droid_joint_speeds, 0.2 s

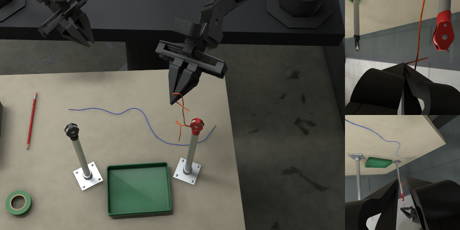R joints 51 -10 138 1 -10 -4, 327 -143 183, 56 68 -48, -79 61 -5, 14. L joints 44 22 71 126 -22 -137, 576 62 342, 87 -41 -27, 48 85 22, 0. Camera 1031 22 1178, -45 4 -89, 1 100 4

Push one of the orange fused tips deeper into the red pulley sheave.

[0.00, 0.00, 0.00, 0.00, 0.00, 0.00, 0.79, 0.00, 0.00, 0.00, 0.00, 0.00, 0.00, 1.00]
